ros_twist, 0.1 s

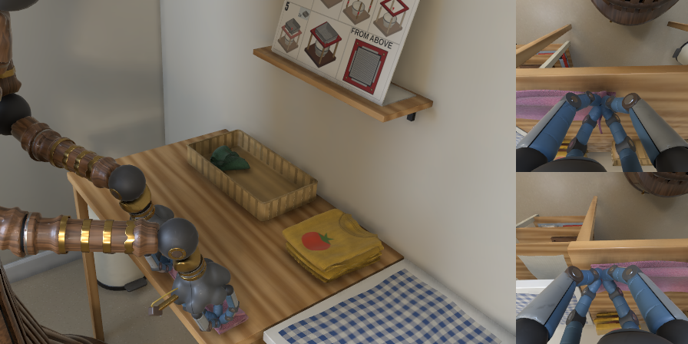R 387 -377 34, 33 4 -94, 60 76 25, 4, tips 0 -10 178, 9 0 174, 1 14 176, -14 0 179. L 365 -146 35, 34 3 -94, -72 65 -23, 4, tips 0 11 178, 14 0 178, -1 -12 178, -8 0 178. Base. Camera -43 -1222 998, 45 73 -52, 87 -50 5

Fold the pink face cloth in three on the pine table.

right_twist: {linear: {x: -0.017, y: -0.027, z: 0.013}, angular: {x: 0.00, y: 0.00, z: 0.00}}
right_gripper: {position: 0.065}
right_thumb: {thumb_x: 0.000, thumb_y: -0.098, thumb_z: 0.011}
right_index: {index_x: 0.122, index_y: 0.000, index_z: 0.018}
right_middle: {middle_x: 0.002, middle_y: 0.131, middle_z: 0.019}
right_ring: {ring_x: -0.133, ring_y: 0.002, ring_z: 0.017}
left_twist: {linear: {x: -0.022, y: 0.021, z: 0.009}, angular: {x: 0.00, y: 0.00, z: 0.00}}
left_gripper: {position: 0.062}
left_thumb: {thumb_x: 0.000, thumb_y: 0.092, thumb_z: 0.013}
left_index: {index_x: 0.131, index_y: -0.002, index_z: 0.018}
left_middle: {middle_x: -0.001, middle_y: -0.124, middle_z: 0.011}
left_ring: {ring_x: -0.118, ring_y: -0.002, ring_z: 0.001}
cmd_vel: {linear: {x: 0.000, y: 0.000}, angular: {z: 0.00}}
